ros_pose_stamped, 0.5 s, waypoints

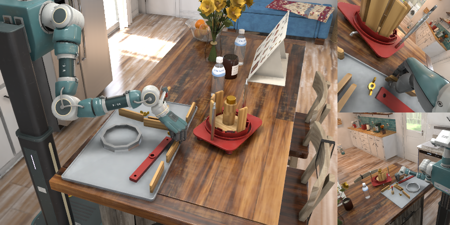R 11 -641 31, 1 0 -100, 0 -100 0, 0, tips 15 35 125, 16 57 126, 6 43 74, -10 40 66, -21 39 59. Base. Camera -1012 -1026 904, 77 32 -56, 37 -93 -2
pose: {position: {x: 0.0108, y: -0.6409, z: 0.0311}, orientation: {x: -1.000, y: 0.001, z: -0.003, w: 0.000}}
gripper: {position: 0.0002}
thumb: {thumb_x: 0.0151, thumb_y: 0.0350, thumb_z: 0.1248}
index: {index_x: 0.0158, index_y: 0.0573, index_z: 0.1261}
middle: {middle_x: 0.0058, middle_y: 0.0432, middle_z: 0.0741}
ring: {ring_x: -0.0100, ring_y: 0.0405, ring_z: 0.0657}
little: {little_x: -0.0214, little_y: 0.0390, little_z: 0.0594}
base: {forward: 0.0000, left: 0.0000, turn_left: 0.000}

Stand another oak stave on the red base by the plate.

pose: {position: {x: 0.0114, y: -0.6411, z: 0.0521}, orientation: {x: -1.000, y: 0.001, z: 0.006, w: 0.002}}
gripper: {position: 0.0000}
thumb: {thumb_x: 0.0159, thumb_y: 0.0405, thumb_z: 0.1237}
index: {index_x: 0.0169, index_y: 0.0532, index_z: 0.1249}
middle: {middle_x: 0.0068, middle_y: 0.0432, middle_z: 0.0710}
ring: {ring_x: -0.0100, ring_y: 0.0405, ring_z: 0.0637}
little: {little_x: -0.0214, little_y: 0.0390, little_z: 0.0574}
